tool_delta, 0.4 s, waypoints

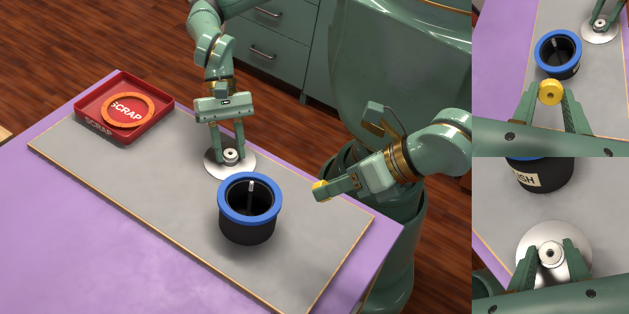R 38 813 772, 19 76 -62, -96 0 -30, 35. L 186 664 562, -67 72 17, 59 39 71, 32. Base. Camera 847, 4 73 68, 100 -6 0

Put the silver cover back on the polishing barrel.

R530501466500500500465 L500500500500500500490 B500500500
